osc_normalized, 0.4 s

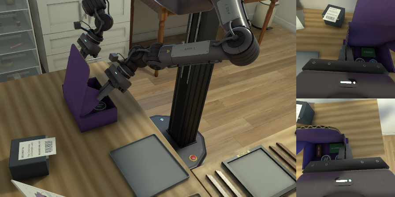R 526 0 967, 61 1 -79, 3 -100 1, 2. L 508 213 950, 76 -1 -65, -1 -100 0, 2. Base. Camera 788 1008 1623, -41 -66 -63, -88 48 7

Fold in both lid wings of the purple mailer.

[-0.102, 0.015, -0.083, 0.020, -0.301, -0.038, 0.99, -0.080, -0.012, -0.107, -0.010, -0.294, 0.050, 1.00, 0.000, 0.000, 0.000]
